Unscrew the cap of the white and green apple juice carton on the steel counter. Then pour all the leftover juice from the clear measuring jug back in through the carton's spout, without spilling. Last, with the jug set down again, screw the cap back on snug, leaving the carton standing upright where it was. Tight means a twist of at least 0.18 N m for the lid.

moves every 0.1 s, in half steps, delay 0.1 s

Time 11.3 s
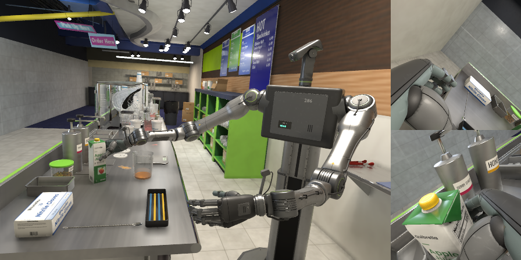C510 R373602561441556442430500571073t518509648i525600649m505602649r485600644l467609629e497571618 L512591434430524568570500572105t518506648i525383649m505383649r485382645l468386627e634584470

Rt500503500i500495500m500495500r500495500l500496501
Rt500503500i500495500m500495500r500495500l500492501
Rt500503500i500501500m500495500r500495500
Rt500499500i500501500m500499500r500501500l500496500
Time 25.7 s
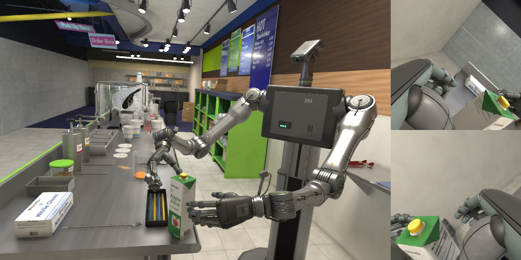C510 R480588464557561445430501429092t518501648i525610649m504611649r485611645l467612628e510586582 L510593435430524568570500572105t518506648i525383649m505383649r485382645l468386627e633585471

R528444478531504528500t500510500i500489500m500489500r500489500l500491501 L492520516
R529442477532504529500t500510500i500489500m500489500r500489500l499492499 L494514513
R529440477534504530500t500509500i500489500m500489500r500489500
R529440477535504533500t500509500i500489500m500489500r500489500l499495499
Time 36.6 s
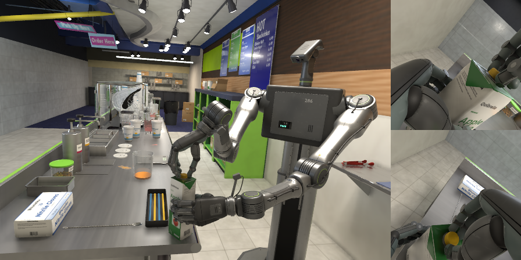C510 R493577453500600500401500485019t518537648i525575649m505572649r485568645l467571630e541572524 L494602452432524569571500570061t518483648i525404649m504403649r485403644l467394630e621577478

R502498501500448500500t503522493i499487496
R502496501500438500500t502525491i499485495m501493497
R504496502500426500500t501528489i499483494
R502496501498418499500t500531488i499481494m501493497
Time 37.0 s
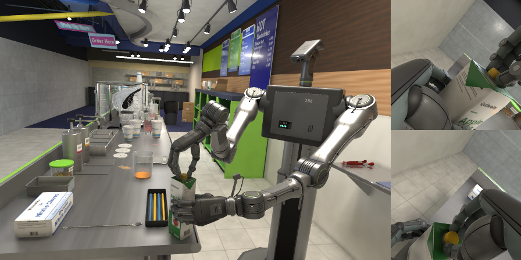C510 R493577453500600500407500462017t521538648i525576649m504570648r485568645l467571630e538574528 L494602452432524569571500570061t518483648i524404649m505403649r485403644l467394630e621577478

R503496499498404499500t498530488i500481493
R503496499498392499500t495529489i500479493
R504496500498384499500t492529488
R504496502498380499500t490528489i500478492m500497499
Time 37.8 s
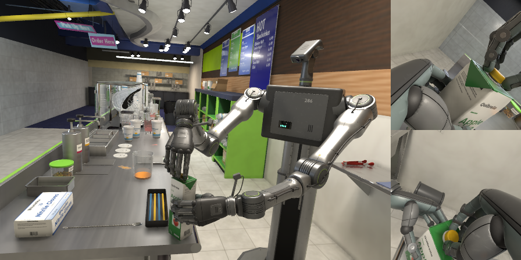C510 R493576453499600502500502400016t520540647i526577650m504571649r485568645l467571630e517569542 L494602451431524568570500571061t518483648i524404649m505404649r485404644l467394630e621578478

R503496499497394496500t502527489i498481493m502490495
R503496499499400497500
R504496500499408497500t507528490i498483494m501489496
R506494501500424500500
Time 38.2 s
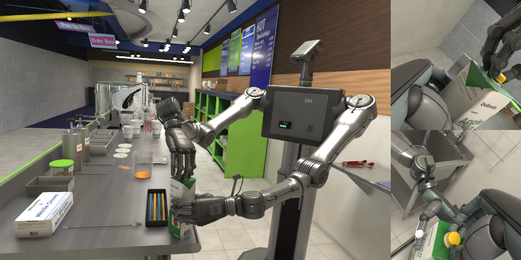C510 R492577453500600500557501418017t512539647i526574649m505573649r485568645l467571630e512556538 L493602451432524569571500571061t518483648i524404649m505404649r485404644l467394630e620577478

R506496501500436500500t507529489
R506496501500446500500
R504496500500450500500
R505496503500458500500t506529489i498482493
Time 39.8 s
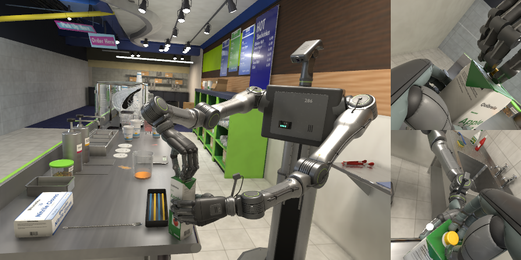C510 R492576452500600500593500464021t517536648i526577650m505573649r485569645l467572630e514532525 L493602452432524569571500570061t518483648i524405649m505404649r485404644l467394630e621577478

Rt500494499i500507499m500509499r500508500l500509500
Rt501493500i499506500m500509500r500510500l500510500
Rt501496501i499503501r500510500l500509500
R507496504500502500500t501499501m500502501
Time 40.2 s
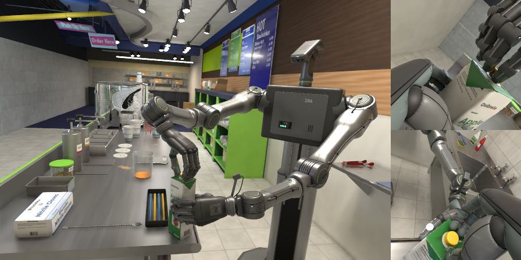C510 R492576452500600500593500464033t517531647i526583649m505580648r485577645l467580630e514532525 L493602452432524569571500570061t518483648i524405649m505404649r485404644l467394630e621577478

R507496504500516500500i500498500
R507496504500530500500
R506498505500542500500
R506498505500546500500
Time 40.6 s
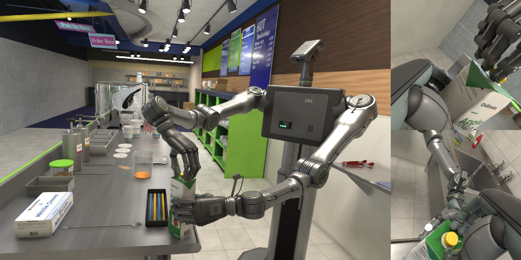C510 R493576452500600500590500457035t517530648i525582649m505582649r485583645l467585630e514536526 L494602452432524569571500570061t518483648i524405649m505404649r485404644l467394630e620577478

R506498505500548500500
R505498503500558500500
R505498503500574500500
R505498503498588499500
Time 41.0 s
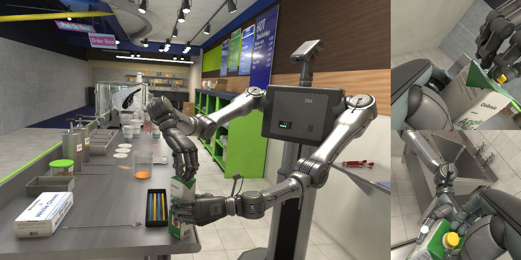C510 R493576453500600501575500434034t517530648i525582649m505582649r485583645l467585630e512548533 L493602452432524569571500570061t518483648i524405649m505404649r485404644l467394630e621577478

R505498503498598499500
R506498501498604499500
R506498501498608499500 Lt500466492i500519497m500510498r501505500
R507498499497614501500
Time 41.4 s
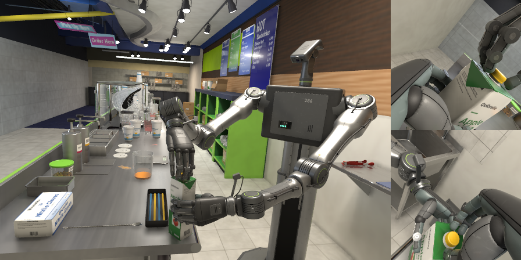C510 R493576453500600501532501405034t517530648i525582649m505582649r485583645l467585630e513563541 L493602452432524569571500570061t518483648i524405649m505404649r485404644l467394630e621577478

R504496500499618502500
R504496500499620502500
R504496500500622500500
R504498500502624501500
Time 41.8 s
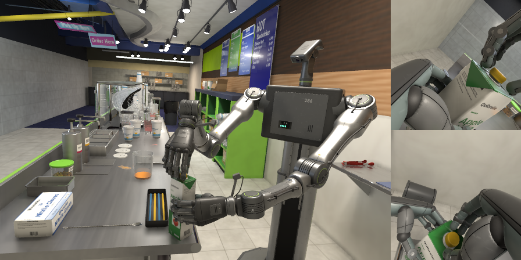C510 R493576453501600500468500405034t517530648i525582649m505582649r485583645l467585630e522573541 L494602452432524569571500570061t517483648i525404649m505404649r485404645l467394630e620577478

R504498500502626501500
R504496500504628502500
R506498501503620504500
R506496501503586504500
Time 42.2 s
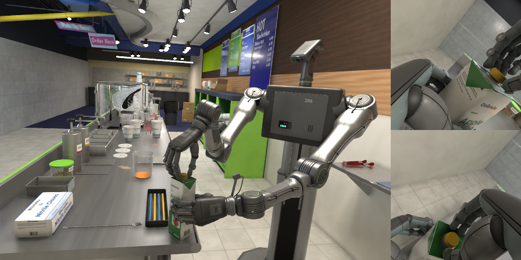C510 R493576453502600499414501449034t517530648i525582649m505582649r485583645l467585630e535575531 L493602452432524569571500571061t517483648i525405649m505404649r486404645l467394630e620577478

hold
hold
Rt500502500i500497500m500498500r500497500l500498500
R504498502t500505500i500495500m500495500r500494500l500495500
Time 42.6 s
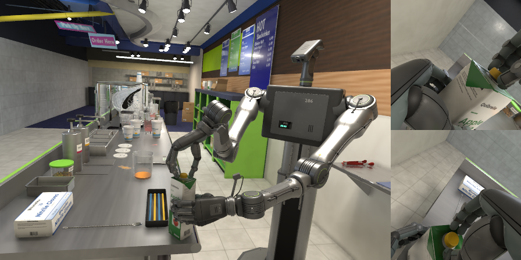C510 R493576453500600499401500485034t517530648i525582649m505582649r485583645l467585630e541572525 L494602452432524569571500570061t517483648i525405649m505404649r486404645l467394630e620577478

Ri500495500m500495500
Rt500505500i500494500m500495500r500494500l500495500
Rt500504500i500494500m500495500r500494500l500495500
Rt500504500i500499500m500495500r500494500l500495500
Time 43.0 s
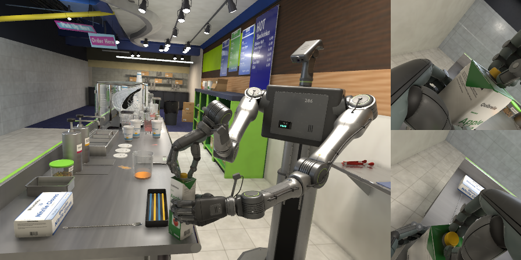C510 R493576453500600500401500485025t518534648i525577649m505577649r485577645l467580630e541571524 L494602452432524569571500571061t517483648i525405649m505404649r486404645l467394630e620577478

Rt500499500m500495500r500494499l501495500
Rm500495500r500494499l501495500
Rt501505499i499495499m500499499r500497500l500495500
Rt501513497i499491498m500498498
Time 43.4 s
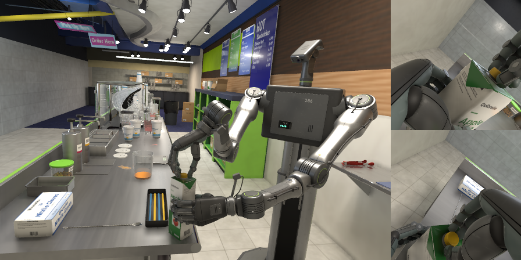C510 R493576453500600500401500485022t518534648i525576650m505572650r485569645l467573630e541571524 L494602452432524569571500571061t517483648i525405649m505404649r486404645l467394630e620577478

R504498502500494500500
R504496502500470500500t501514497i500491498m500497499
R502496501500442500500t501514496
R502496501500410500500i500490497m500496499
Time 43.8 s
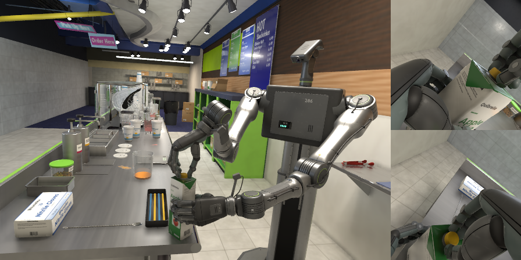C510 R493576453500600500402500481019t518537648i525575650m505572649r485568645l467570630e540572525 L494602452432524569571500570061t517483648i525405649m505404649r486404645l467394630e620577478

R502498501500390500500t501515495i499489496m500495498
R501498503500380500500t502517495i499488496
R503498504498378499500t502519494i499488496
R504496502498376499500
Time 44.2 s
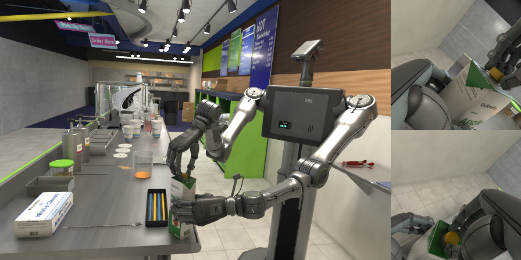C510 R493576453500600501427501432018t518537648i525575649m505571649r485568645l467570630e532575534 L494602452432524569571500571061t517483648i525404649m505404649r486404645l467394630e620577478

R504496502499374497500
R504496500499376497500
R504496502497380496500
R504496502497386496500
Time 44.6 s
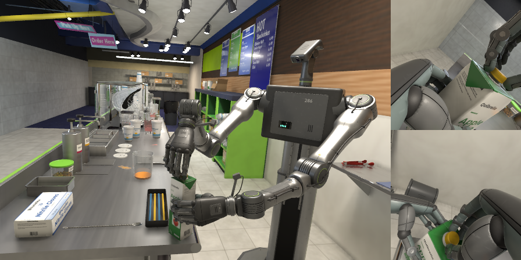C510 R493576453499600502488502401018t517537648i525575650m504571649r485568645l467570630e519570542 L494602452432525569571500571061t517483648i525405649m505404649r486404645l467394630e621577478

R504496502497392496500 Lt502466492
R504496502499396497500
R504496500499402497500
R506496501498418499500
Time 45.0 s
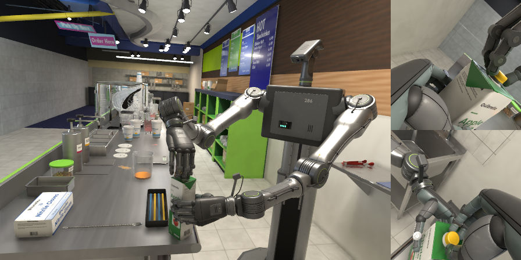C510 R493576453500600501549501413018t517537648i525575650m504571649r485568645l467570630e512558539 L494602452432525569571500571061t518483648i525405649m505404649r486404645l467394630e621577478

R506496501498434499500
R505496503500444500500
R504496502502448501500
R504496502502450501500
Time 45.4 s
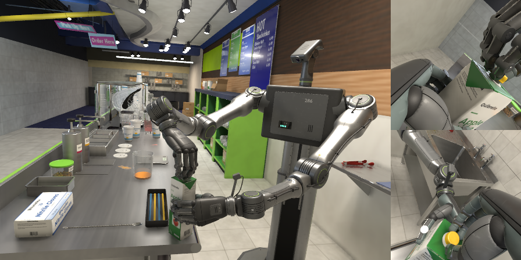C510 R493576453500600500581499441018t517537648i525575650m504571649r485568645l467570630e512545532 L494602452432524569571500571061t518483648i525405649m505404649r486404645l467394630e621577478

R506494501500460500500
R507490504
R506488505499490502500
R506490505
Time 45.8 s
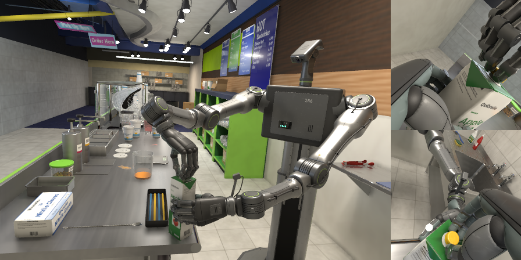C510 R493576452501600500593499462018t517537648i525575650m505571649r485568645l467570630e514532525 L494602452432524569571500570061t518483648i525405649m505404649r486404645l467394630e620577478

hold
hold
hold
hold
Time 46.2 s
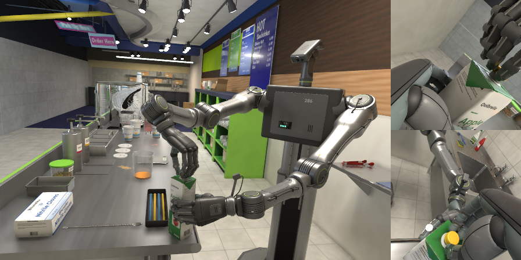C510 R492575452500600500593500463018t517537648i525575650m505571649r485568645l467570630e514532525 L493602452432525569571500570061t518483648i525405649m505404649r486404645l467394630e621577478

hold
R510496507
hold
Ri499486496m500497499
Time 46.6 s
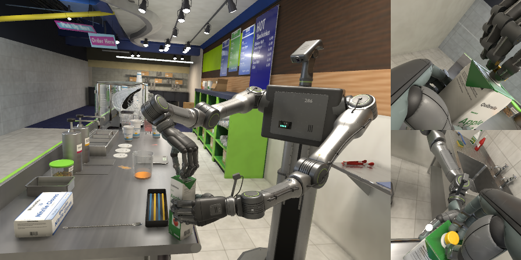C510 R492575452500600500593500463018t517537648i525575650m505571649r485568645l467570630e514532525 L493602452432524569571500570061t518483648i525405649m505404649r486404645l467394630e621577478

hold
R506498505
hold
hold
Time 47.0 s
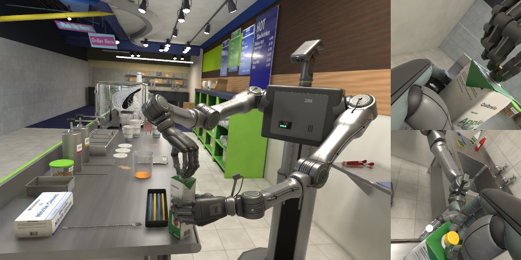C510 R493575453500600500593500463018t517538648i525575650m504572649r485568645l467570630e514533525 L493602452432524569571500570061t518483648i525405649m505404649r486404645l467394630e621577478

R507492504
R507486504
R504478506
R500472509500504500500
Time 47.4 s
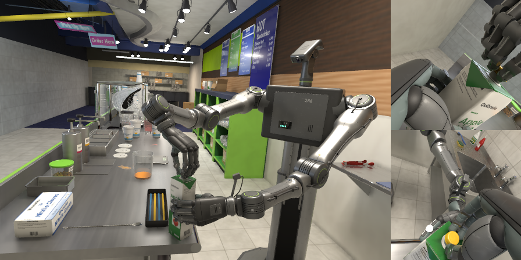C510 R493574453500600500593500463018t517538648i525575650m504572649r485568645l467570630e514533525 L493602452432524569571500570061t518483648i525405649m505404649r486404645l467394630e621577478

R489474517500512500500
R480480523500520500500
R464496533500530500500
R453510541500538500500
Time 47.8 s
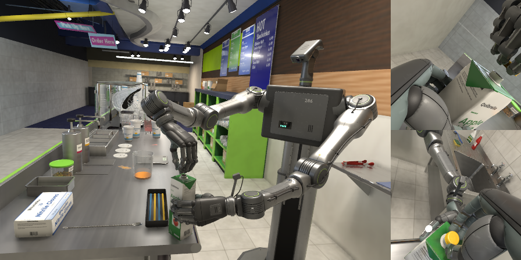C510 R491571454500600500591500459018t517538648i525575650m504572649r485568645l467570630e512534528 L493602452432524569571500570061t518483648i525405649m505404649r486404645l467394630e620577478

R443520548500546500500
R441528551500548500500
R440532550500548500500
R440536550500548500500
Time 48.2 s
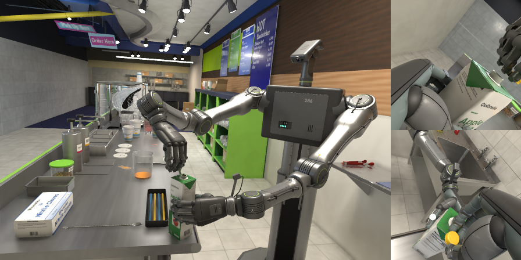C510 R482573461500600500579500439018t517538648i525575650m504572649r485568645l467570630e506543538 L493602452432525569571500570061t518483648i525405649m505404649r486404645l467394630e621577478

R440542549500548500500
R440546550500548500500
R440554550500548500500
R438558550499548502500
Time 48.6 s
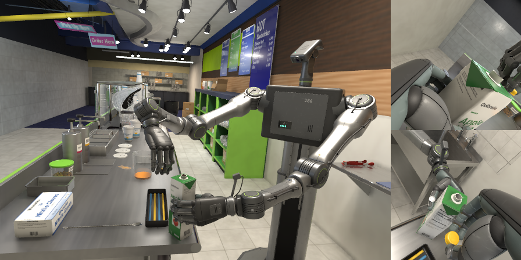C510 R471580469500600501559500419018t517538648i525575650m504572649r485568645l467570630e501552549 L493602452432524569571500570061t518483648i525405649m505404649r486404645l467394630e621577478

R438564550499548502500
R439568548499548502500
R438574550499548502500
R438578550499548502500
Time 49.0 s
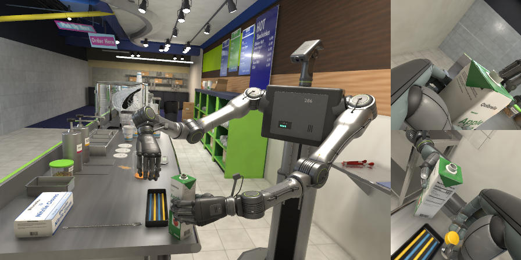C510 R460591477500600501535500406018t517538648i525575650m504572649r485568645l467570630e499560561 L493602452432525569571500570061t518483648i525405649m505404649r486404645l467394630e621577478

R440584550499548502500
R440588549499548502500
R441590547499548502500
R445592544499544502500
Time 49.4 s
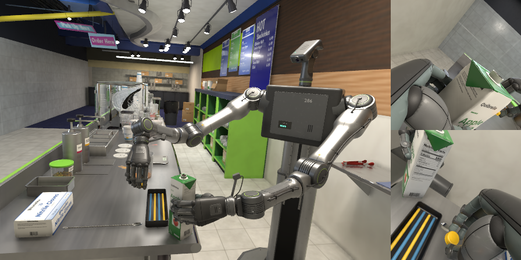C510 R449604485501600500508500400018t517538648i525575650m504572649r485568645l467570630e499567571 L493602452432525569571500570061t518483648i525405649m505404649r486404645l467394630e621577478

R452592539499538502500
R464588532499530502500t503517495i499485495m501497499
R480578519
R492568512499510502500
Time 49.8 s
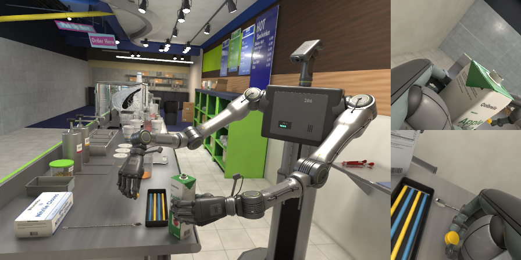C510 R440620491501600500485500401018t517538648i525575650m504572649r485568645l467570630e501572576 L493602452432525569571500570061t518483648i525405649m505404649r486404645l467394630e621577478

R498550504
R503534504
R504516502
hold
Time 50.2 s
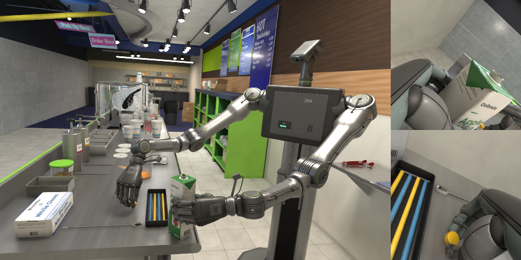C510 R438630492501600500481500402018t517537648i525575650m505572649r485568645l467570630e502574576 L493602452432525569571500570061t518483648i525405649m505404649r486404645l467394630e621577478

hold
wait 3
R503496499
R502496496
hold
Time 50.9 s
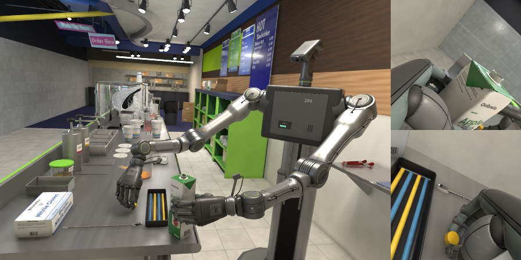C510 R438631492500600500481500402018t517537648i525575650m505572649r485568645l467570630e503575576 L493602452432524569571500570061t518483648i525405649m505404649r486404645l467394630e621577478

hold
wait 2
R504498500
R504502502
R504506502
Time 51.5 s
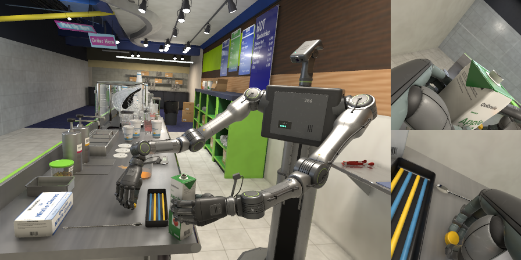C510 R438631492500600500481500402018t517537648i525575650m505572649r485568645l467570630e503574575 L493602452432524569571500570061t518483648i525405649m505404649r486404645l467394630e621577478

R504508502t504517495m500498499
R504508500
R504508500
R505496503
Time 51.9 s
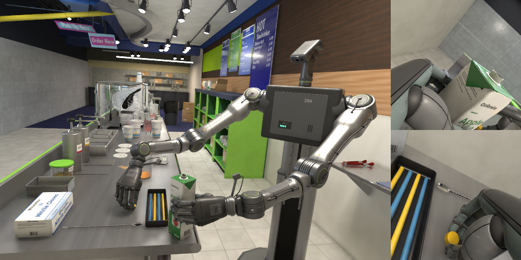C510 R438632492500600500481500402018t518537648i525575649m505572649r485568645l467570630e503574575 L494602452432525569571500570061t518483648i525405649m505404649r486404645l467394630e621577478

hold
hold
R504496502
hold
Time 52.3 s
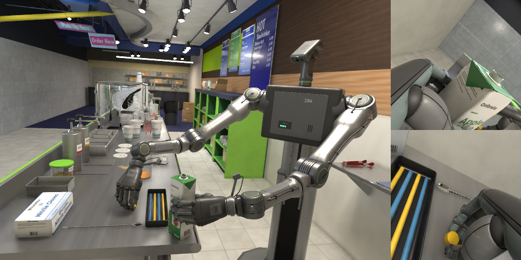C510 R438632492500600500481500402018t518537648i525575649m505571649r485568645l467570630e503575575 L493602452432524569571500570061t518483648i525405649m505404649r486404645l467394630e621577478

hold
Rt501509498i499492498m500499500
Rt500501500i500500501m500499500
Rt500499500i500501500m500501500r500501500l500501500
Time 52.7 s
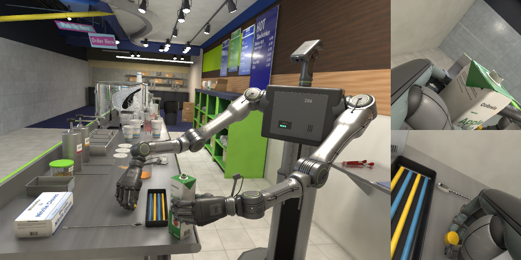C510 R438632492500600500481500402018t518537648i525575650m505571649r485568645l467570630e503575575 L493602452432524569571500570061t518483648i525405649m505404649r486404645l467394630e621577478

Lt503466493i499519497m501509499
Rt500500499i500501499m500502499r500502500l500502500
Rt500499500i500501500m500502500r500502500l500502500
Rt501496500i500505500m500506500r500506500l500506500
